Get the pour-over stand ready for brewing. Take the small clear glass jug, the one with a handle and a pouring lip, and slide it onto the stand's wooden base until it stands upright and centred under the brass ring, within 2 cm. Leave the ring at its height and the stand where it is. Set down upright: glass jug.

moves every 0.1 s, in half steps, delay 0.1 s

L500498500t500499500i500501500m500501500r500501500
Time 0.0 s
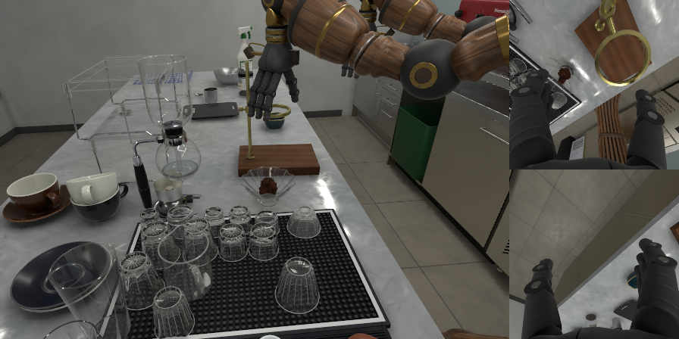C530 R588563529500600500435500424126t500425645i523574647m500574647r477574647e650533476 L511564439500600500565500576126t500576645i523426647m500426647r477426647e573533386

L491488491502508504500t500496502i500502501m500502501r500502501
L477470476507520513500t500486505i500507503m500507503r500507503
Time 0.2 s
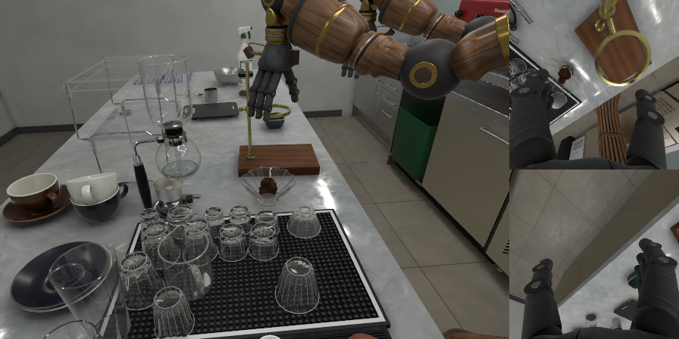C530 R588564529500600500435500424126t500425645i523574647m500574647r477574647e650533476 L511563439500600500566500575126t500575645i523427647m500427647r477427647e573533386

L467458458509534519500t500495500i500505500m500505500r500505500
L460454443509544523500t500498498i500503499m500503499r500503499
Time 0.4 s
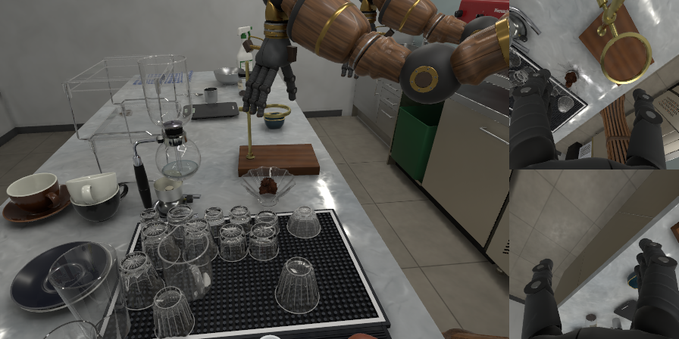C530 R588564529500600500435500424126t500425645i523574647m500574647r477574647e650533476 L508559436494600504573502568122t500569647i523430648m500430648r477430648e572534384

L460460435506550526500t500502497i500501498m500501498r500501498
L469470430502552528500t500500498i500502499m500502499r500502499
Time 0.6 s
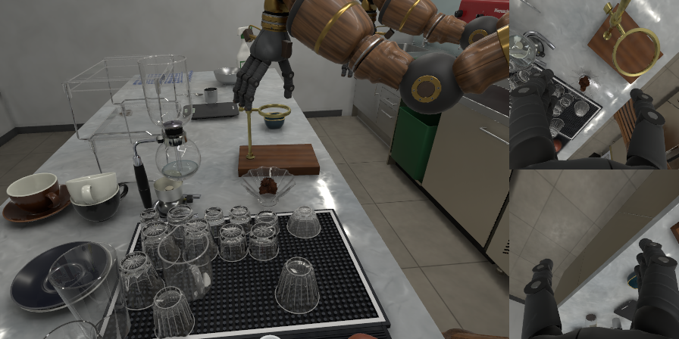C530 R588564529500600500435500424126t500425645i523574647m500574647r477574647e650533476 L503554429485599509584508554118t500568646i523432647m500432647r477432647e571537379

L475480428498552528500t500498500i500504500m500504500r500504500
R502498500 L479490430494552528500t500496500i500505500m500505500r500505500
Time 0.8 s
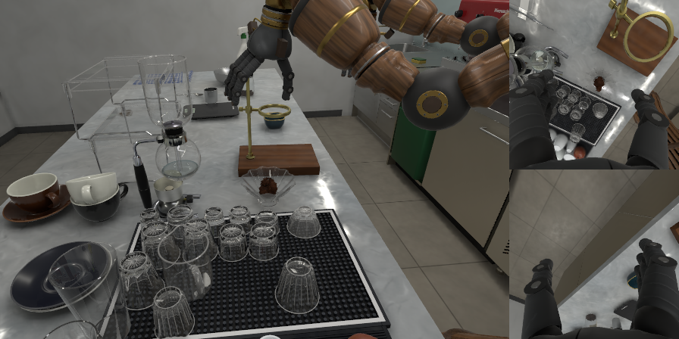C530 R588563529500600500435500424126t500425645i523574647m500574647r477574647e650533476 L499551421477596513592517536117t500568645i523433647m500433647r477433647e569541372

L483498431490552525500t500496500i500504500m500504500r500504500
L487504429486552525500i500504500m500504500r500504500
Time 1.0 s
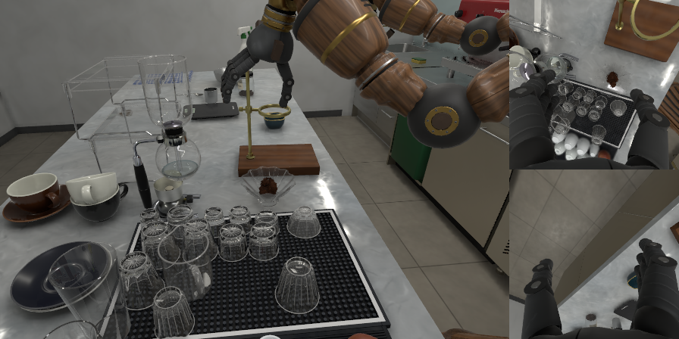C530 R588563529500600500435500424126t500425645i523574647m500574647r477574647e650533476 L497551414469594516594528517112t500566645i523437647m500437647r477437647e569545363

L487510429484552527500t500497500i500504500m500504500r500504500
L484512433484550527500i500504500m500504500r500504500
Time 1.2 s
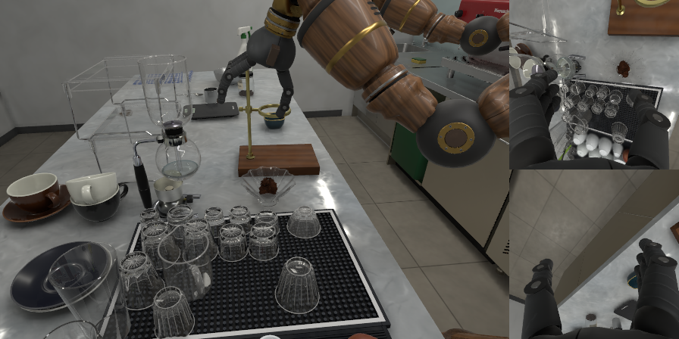C530 R588563529500600500435500424126t500425645i523574647m500574647r477574647e650533476 L495551406463591517592538496108t500564645i523439647m500439647r477439647e569548353

L482514435482550527500t500497500
L480518437480550527500t500497500
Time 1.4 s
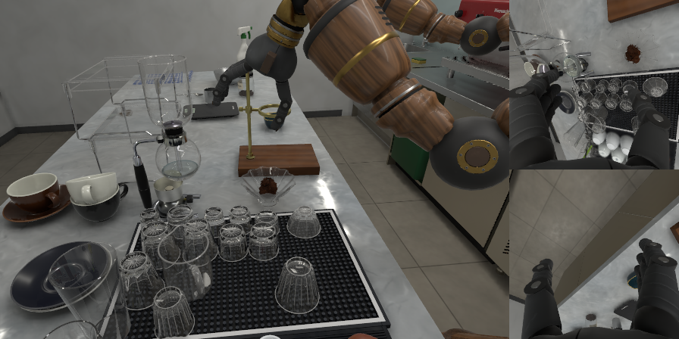C530 R588563529500600500435500424126t500425645i523574647m500574647r477574647e650533476 L493553399457588519585547476104t500563645i523441647m500441647r477441647e569550342

L478520438478548527500t500496500i500502500m500502500r500502500
L476520440478548527500t500487502i500508501m500508501r500508501
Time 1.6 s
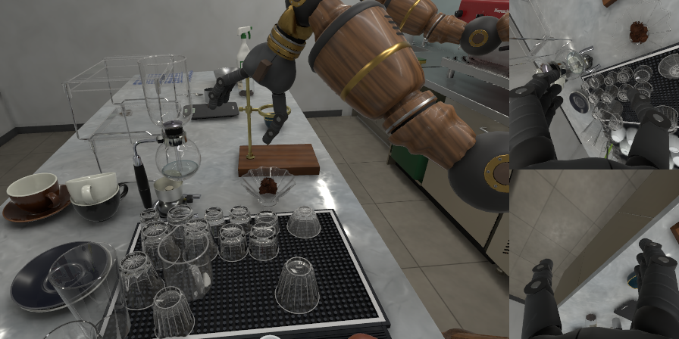C530 R588563529500600500435500424126t500425645i523574647m500574647r477574647e650533476 L491555392452585521573552456101t500561646i523442647m500442647r477442647e570551331

L474520442476548526500t500497500i500502500m500502500r500502500
L472520442476546526500t500501499i500498500m500498500r500498500
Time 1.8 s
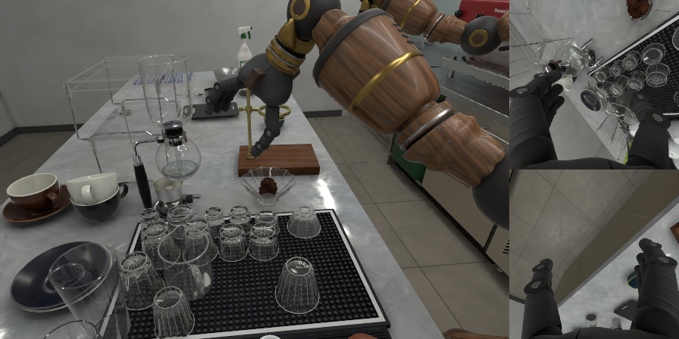C530 R588563529500600500435500424126t500425645i523574647m500574647r477574647e650533476 L488557385447582523558554439093t500556646i523445647m500446647r477446647e570550319

L470520444476546526500
L470522444474548526500
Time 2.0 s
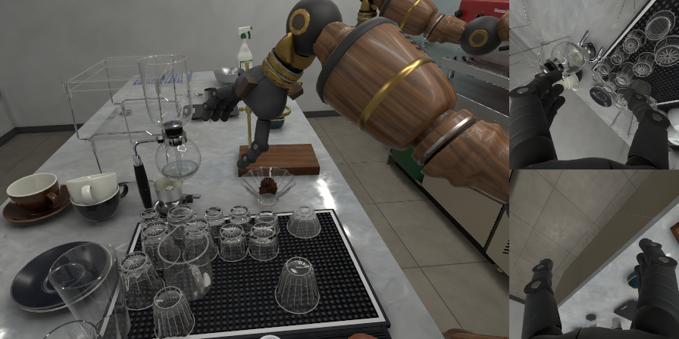C530 R588563529500600500435500424126t500425645i523574647m500574647r477574647e650533476 L484559379443579525540553425095t500557646i523444647m500444647r477444647e571546309

L470522444474546526500
L470522444474546528500
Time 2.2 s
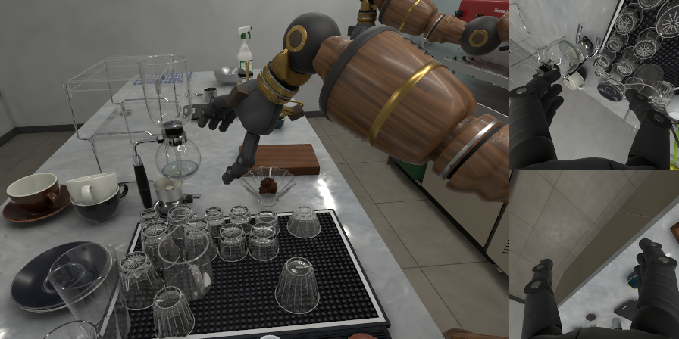C530 R588563529500600500435500424126t500425645i523574647m500574647r477574647e650533476 L481562373440575528520547414099t500559645i523442647m500442647r477442647e572542299

L472522444474546528500
L472520444474544528500
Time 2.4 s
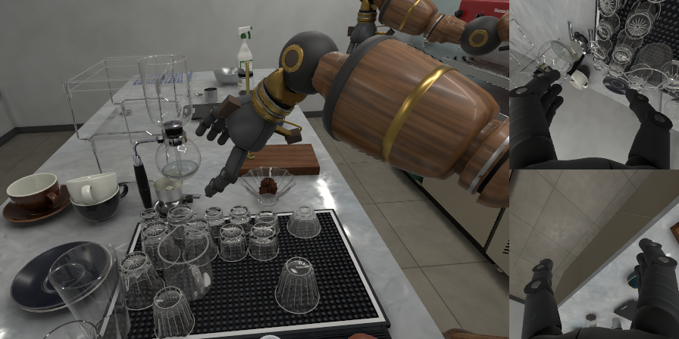C530 R588563529500600500435500424126t500425645i523574647m500574647r477574647e650533476 L477564367438572531500539408099t500559645i523442647m500442647r477442647e573536290

L474520444474544530500
L476522442472544530500
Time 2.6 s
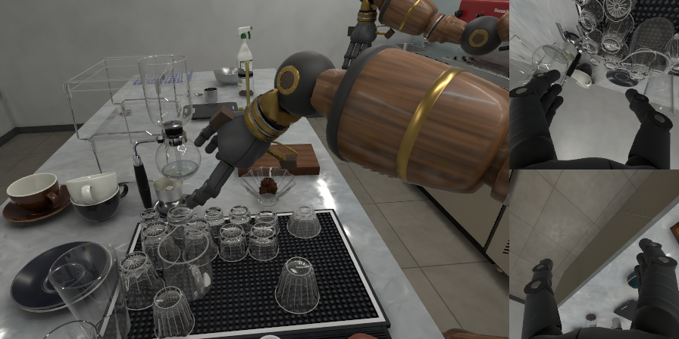C530 R588563529500600500435500424126t500425645i523574647m500574647r477574647e650533476 L474567361435568535480529406099t500559645i523442647m500442647r477442647e574529283

L478522442472542530500
L480522445474540530500
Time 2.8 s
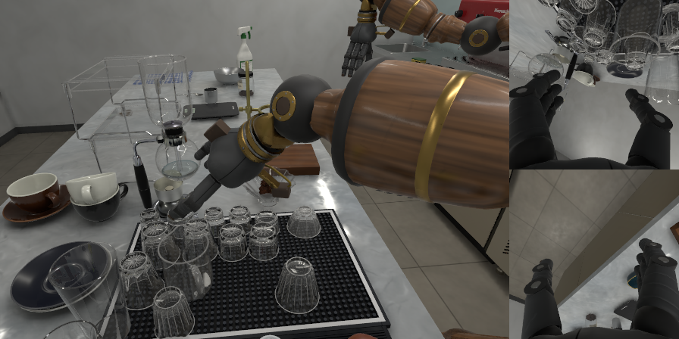C530 R588563529500600500435500424126t500425645i523574647m500574647r477574647e650533476 L472569354434564538462515409099t500559645i523442647m500442647r477442647e574522277

L485518451476534528500
L491512461482524523500
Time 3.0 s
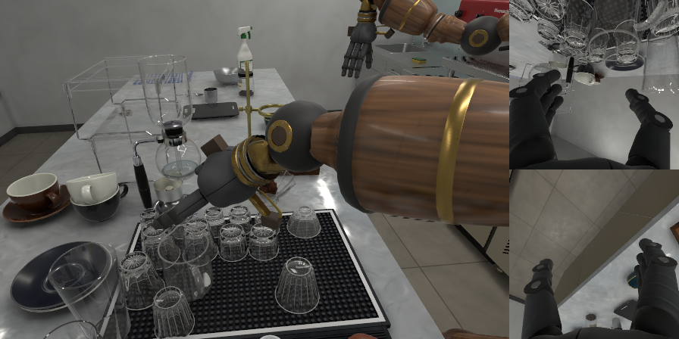C530 R588563529500600500435500424126t500425645i523574647m500574647r477574647e650533476 L469572348433561542448501415099t500559645i523442647m500442647r477442647e574516273

L496508476489514513500
hold
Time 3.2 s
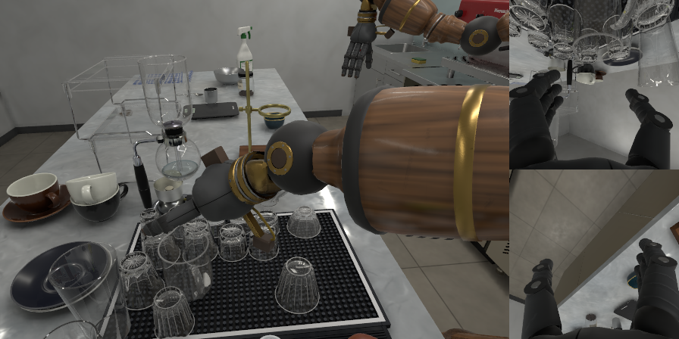C530 R588563529500600500435500424126t500425645i523574647m500574647r477574647e650533476 L469573345432558544441492419099t500559645i523442647m500442647r477442647e574512272

hold
L500504500
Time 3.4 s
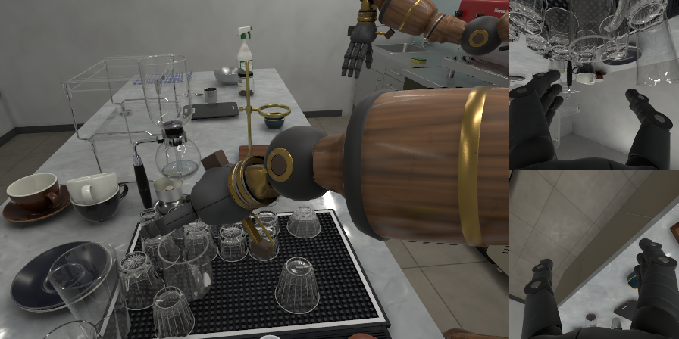C530 R588563529500600500435500424126t500425645i523574647m500574647r477574647e650533476 L469573344432558544440491420099t500559645i523442647m500442647r477442647e574511271

L500524498500498502500
L500546498
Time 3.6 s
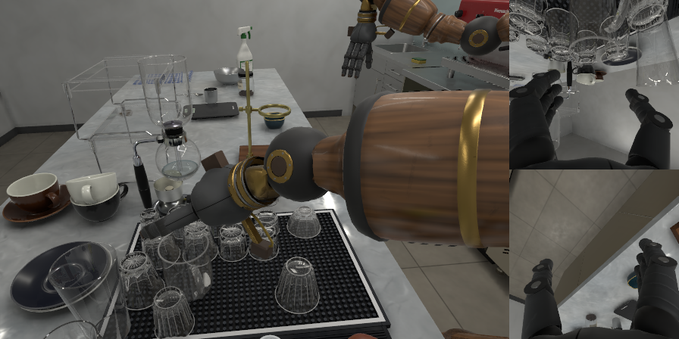C530 R588563529500600500435500424126t500425645i523574647m500574647r477574647e650533476 L468574344431558544441490420099t500559645i523442647m500442647r477442647e575512271

L498558498500496502500
L498562498500496502500
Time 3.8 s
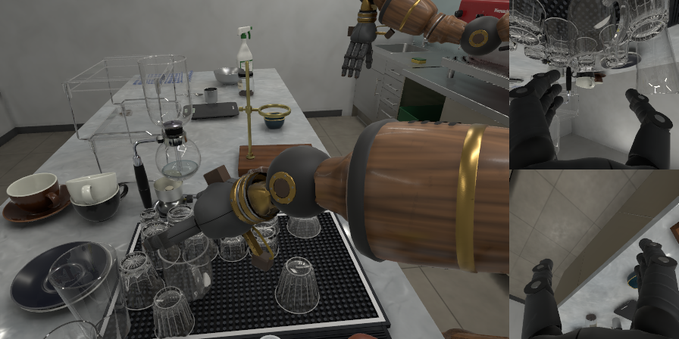C530 R588563529500600500435500424126t500425645i523574647m500574647r477574647e650533476 L468580344431557543441490420099t500559645i523442647m500442647r477442647e577519273

L500554500
L500540500
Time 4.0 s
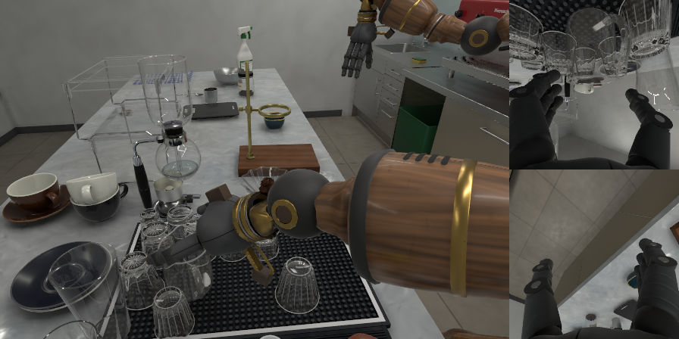C530 R588563529500600500435500424126t500425645i523574647m500574647r477574647e650533476 L468587344430557542443490419099t500559645i523442647m500442647r477442647e580528276

L498530498
L500526498
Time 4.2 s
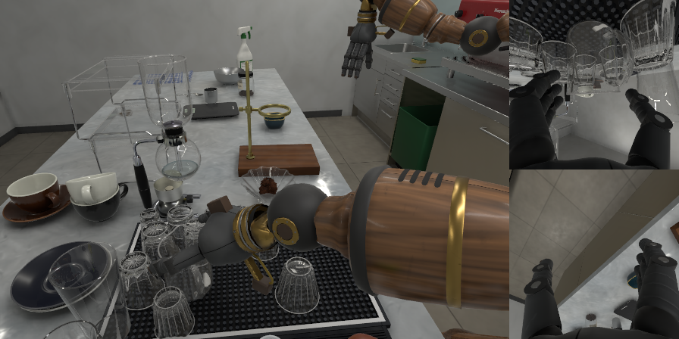C530 R588563529500600500435500424126t500425645i523574647m500574647r477574647e650533476 L468591344430557542443489419099t500559645i523442647m500442647r477442647e581533279

L500514498
L500504498
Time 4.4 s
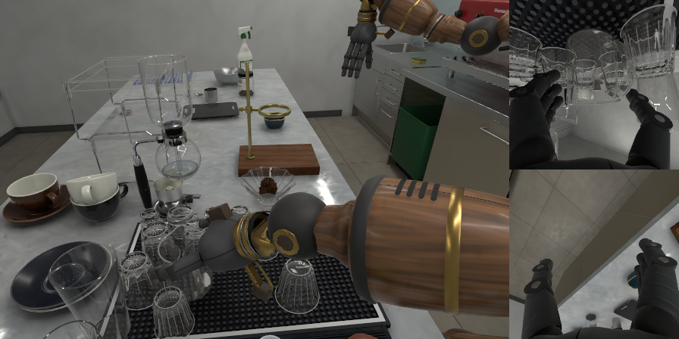C530 R588563529500600500435500424126t500425645i523574647m500574647r477574647e650533476 L468594344430557542443489419099t500559645i523442647m500442647r477442647e582535280

hold
Lt500495500i500503500m500503500r500503500
Lt500487500i500511500m500511500r500511500
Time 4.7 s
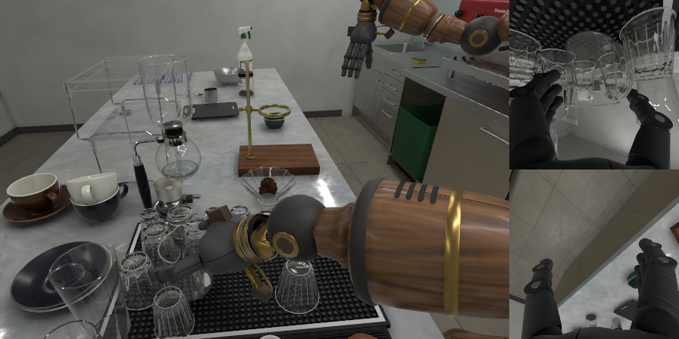C530 R588563529500600500435500424126t500425645i523574647m500574647r477574647e650533476 L468594343430557542443489419099t500559645i523442647m500442647r477442647e582536281

hold
Li500511500m500511500r500511500
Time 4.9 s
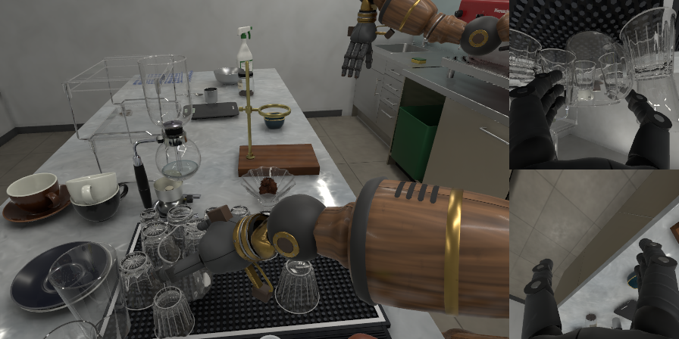C530 R588563529500600500435500424126t500425645i523574647m500574647r477574647e650533476 L468594343430557542443489419087t500553645i523448647m500448647r477448647e582536281

Lt500495500i500504500m500504500r500504500
Lt500497500i500504500m500498500r500504500
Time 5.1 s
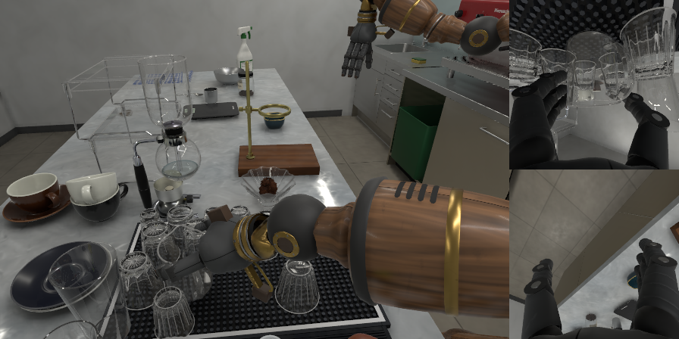C530 R588563529500600500435500424126t500425645i523574647m500574647r477574647e650533476 L468594344430557542443490419078t500548645i523453647m500452647r477454647e582536281

Lt500508500i500499500r500504500
hold
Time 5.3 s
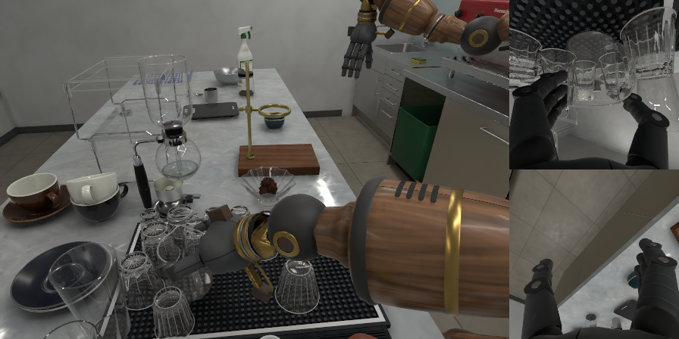C530 R588563529500600500435500424126t500425645i523574647m500574647r477574647e650533476 L468594344430557542443489419078t500548645i523453647m500451647r477455647e582536281

Lt500499500i500502500m500502500r500501500
Lt500488500i500505500m500507500r500504500
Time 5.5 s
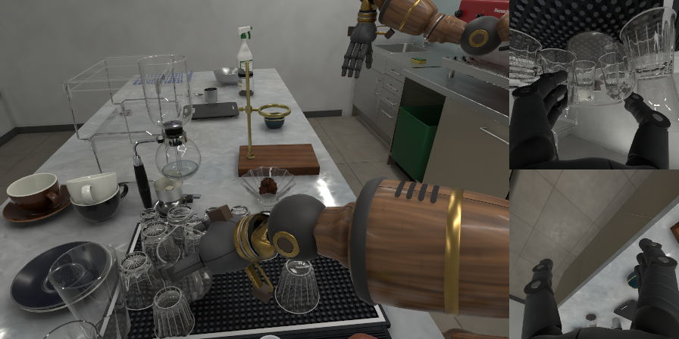C530 R588563529500600500435500424126t500425645i523574647m500574647r477574647e650533476 L468594343430557542443489419085t500553645i523453647m500450647r477456647e582536281

Lt500480499i500509500m500510500r500507500
Lt500483499
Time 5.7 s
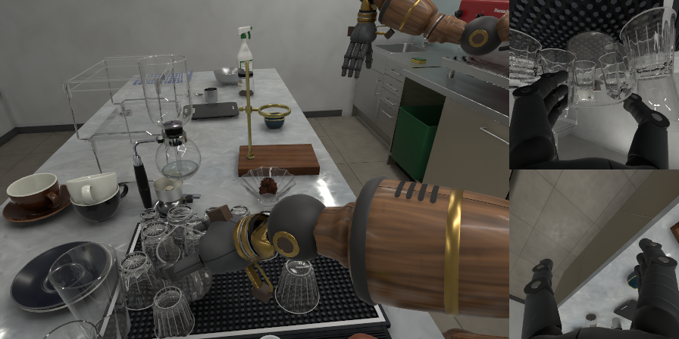C530 R588563529500600500435500424126t500425645i523574647m500574647r477574647e650533476 L468594343430557542443489419077t500548645i523454647m500453647r477457647e582536281

Lt500484498i500511499m500510499r500510499
L500490500
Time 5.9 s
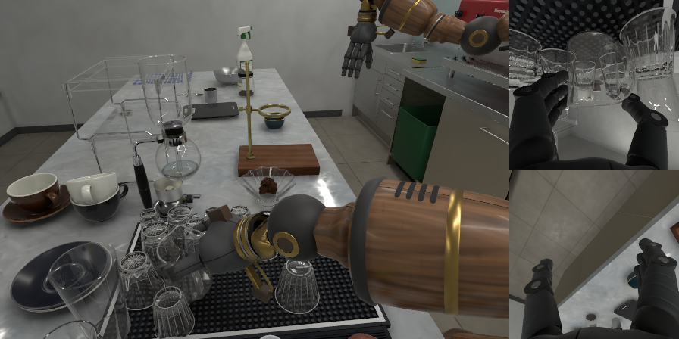C530 R588563529500600500435500424126t500425645i523574647m500574647r477574647e650533476 L468594343430557542443489419075t500546645i523455647m500453647r477457647e582536281

L500478500t500484498i500511499m500511499r500511499
L502460500r500510499
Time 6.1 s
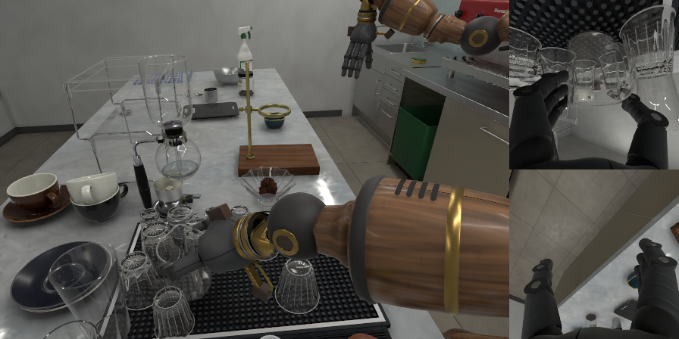C530 R588563529500600500435500424126t500425645i523574647m500574647r477574647e650533476 L468592343430557542443490419074t500547645i523456647m500454647r477458647e582535280

L502444500
L500434500500500502500
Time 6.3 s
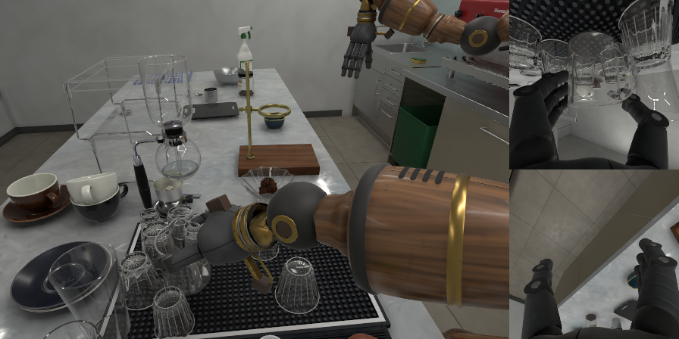C530 R588563529500600500435500424126t500425645i523574647m500574647r477574647e650533476 L468588343430557542443489419074t500547645i523456647m500455647r477458647e581532278

L500432498
L502440500
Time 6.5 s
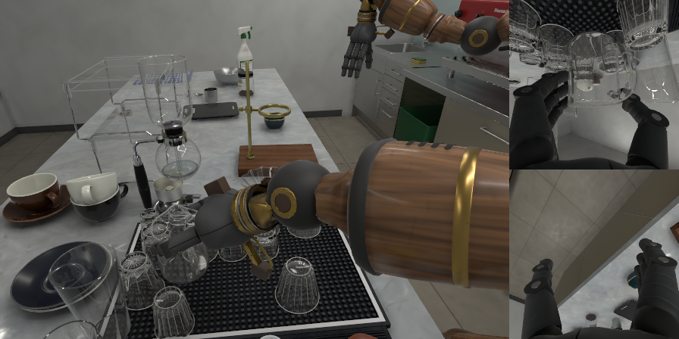C530 R588563529500600500435500424126t500425645i523574647m500574647r477574647e650533476 L468580343429557542443489419074t500547645i523456647m500455647r477458647e579525275

L502454502
L502474500
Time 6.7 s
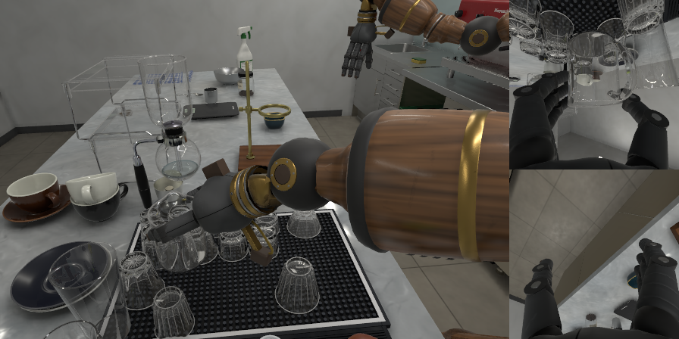C530 R588563529500600500435500424126t500425645i523574647m500574647r477574647e650533476 L468574343429557542443489419074t500547645i523456647m500455647r477458647e576516272

L500490500
L500498500
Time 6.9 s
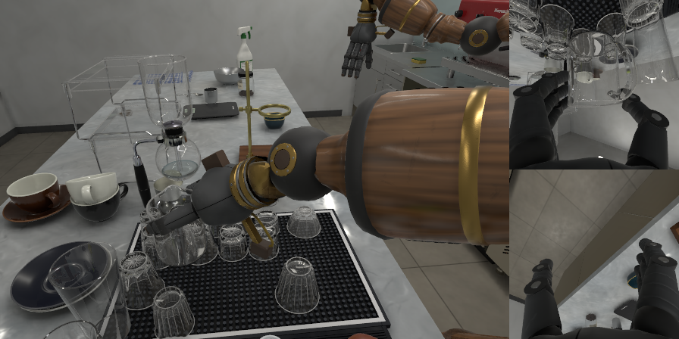C530 R588563529500600500435500424126t500425645i523574647m500574647r477574647e650533476 L468573343429557542443489419074t500547645i523456647m500455647r477458647e575511271

hold
L502496502
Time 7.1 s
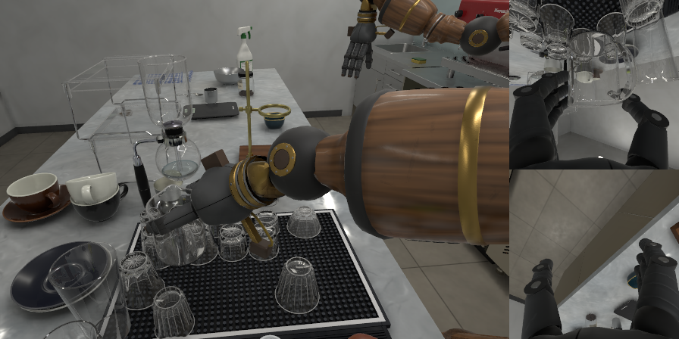C530 R588563529500600500435500424126t500425645i523574647m500574647r477574647e650533476 L468573343429557542443489419074t500547645i523456647m500455647r477458647e575511271

L511486523500502500500
L521476545498506500500
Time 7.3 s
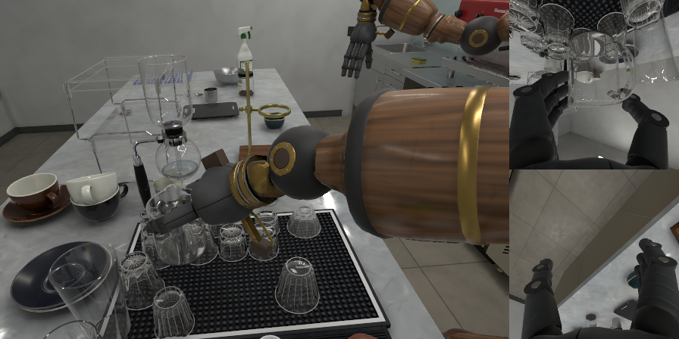C530 R588563529500600500435500424126t500425645i523574647m500574647r477574647e650533476 L468572344429557542443489419074t500547645i523456647m500455647r477458647e575511271

L532472566498508500500
L543472579500508500500
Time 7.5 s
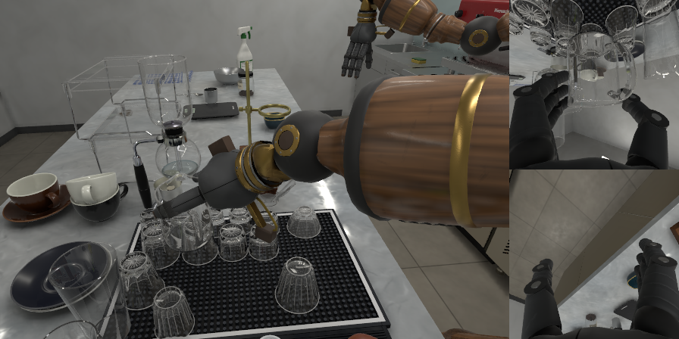C530 R588563529500600500435500424126t500425645i523574647m500574647r477574647e650533476 L471569350430557544441488420074t500547645i523456647m500455647r477458647e574511271

L555476582500510500500
L561482582500510500500
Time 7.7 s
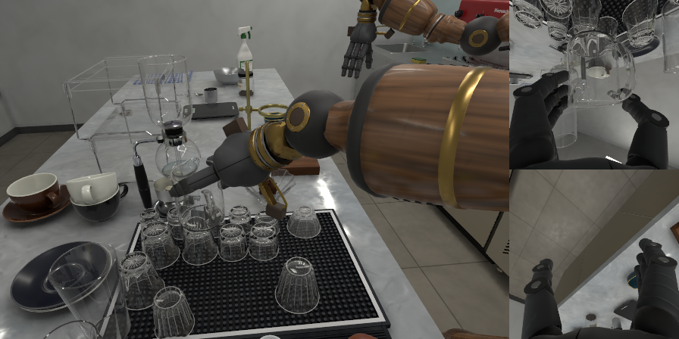C530 R588563529500600500435500424126t500425645i523574647m500574647r477574647e650533476 L476567360432557546438488422074t500547645i523456647m500455647r477458647e575515273

L565488580502510500500
L569494579502510500500
